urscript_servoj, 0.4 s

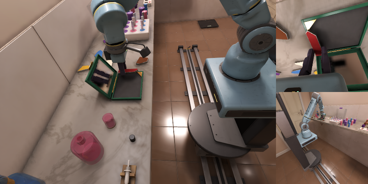R joints 11 36 44 96 -47 69 22, 558 159 929, 1 1 -100, 0 100 1, 21. Torso joints 435. Base. Camera 432 563 1261, 14 -66 -74, -99 -8 -12
servoj([0.2005, 0.6367, 0.7632, 1.6729, -0.8217, 1.2018, 0.3903])
rq_move(179)
set_torso([0.435])
set_base([0.000, 0.000, 0.0000])

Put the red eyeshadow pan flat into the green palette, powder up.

servoj([0.1937, 0.6435, 0.7590, 1.6711, -0.8231, 1.1955, 0.4007])
rq_move(196)
